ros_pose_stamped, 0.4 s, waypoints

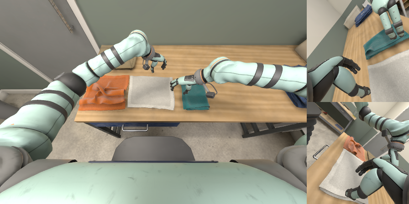R 397 -128 945, 2 9 -100, 34 94 9, 49, tips 13 9 104, 18 71 105, 3 70 105. L 533 -26 956, 6 3 -100, -45 89 0, 49, tips 12 -9 105, 18 -70 105, 3 -70 105. Base. Head 0 57. Camera 111 -1 1379, 46 0 -89, 0 -100 0
right_pose: {position: {x: 0.3966, y: -0.1281, z: 0.9454}, orientation: {x: 0.173, y: 0.984, z: 0.048, w: 0.002}}
right_gripper: {position: 0.0494}
right_thumb: {thumb_x: 0.0126, thumb_y: 0.0085, thumb_z: 0.1045}
right_index: {index_x: 0.0177, index_y: 0.0705, index_z: 0.1054}
right_middle: {middle_x: 0.0033, middle_y: 0.0705, middle_z: 0.1051}
left_pose: {position: {x: 0.5326, y: -0.0264, z: 0.9557}, orientation: {x: -0.231, y: 0.972, z: 0.005, w: 0.033}}
left_gripper: {position: 0.0490}
left_thumb: {thumb_x: 0.0125, thumb_y: -0.0085, thumb_z: 0.1047}
left_index: {index_x: 0.0181, index_y: -0.0700, index_z: 0.1052}
left_middle: {middle_x: 0.0033, middle_y: -0.0702, middle_z: 0.1055}
base: {forward: 0.0000, left: 0.0000, turn_left: 0.000}
head: {pan: 0.001, tilt: 1.000}

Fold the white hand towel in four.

right_pose: {position: {x: 0.3822, y: -0.1096, z: 0.9388}, orientation: {x: -0.001, y: 0.998, z: 0.067, w: -0.001}}
right_gripper: {position: 0.0485}
right_thumb: {thumb_x: 0.0123, thumb_y: 0.0085, thumb_z: 0.1045}
right_index: {index_x: 0.0176, index_y: 0.0708, index_z: 0.1054}
right_middle: {middle_x: 0.0034, middle_y: 0.0704, middle_z: 0.1051}
left_pose: {position: {x: 0.5563, y: -0.1075, z: 0.9392}, orientation: {x: -0.001, y: 0.999, z: 0.050, w: -0.001}}
left_gripper: {position: 0.0494}
left_thumb: {thumb_x: 0.0125, thumb_y: -0.0078, thumb_z: 0.1046}
left_index: {index_x: 0.0181, index_y: -0.0702, index_z: 0.1052}
left_middle: {middle_x: 0.0033, middle_y: -0.0704, middle_z: 0.1055}
base: {forward: 0.0002, left: 0.0000, turn_left: 0.000}
head: {pan: -0.002, tilt: 0.999}
